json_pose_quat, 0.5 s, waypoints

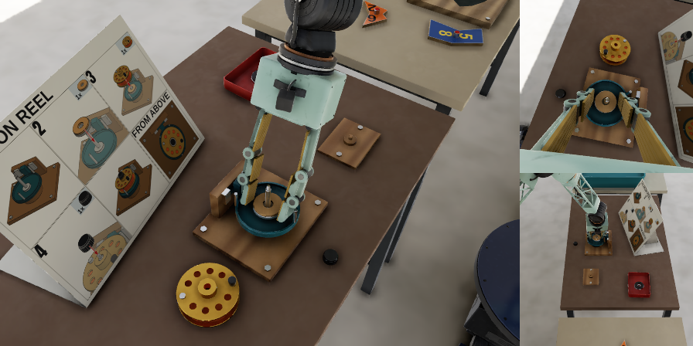R 624 -642 79, 43 3 -90, 8 -100 1, 61. Camera 1066 -364 760, -54 -36 -76, -56 83 1
{"arm": {"position": [0.624, -0.642, 0.079], "rotation": [0.006, -0.974, -0.038, -0.223], "gripper": 0.061}}

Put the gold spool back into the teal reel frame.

{"arm": {"position": [0.629, -0.641, 0.147], "rotation": [-0.003, -0.975, -0.017, -0.221]}}
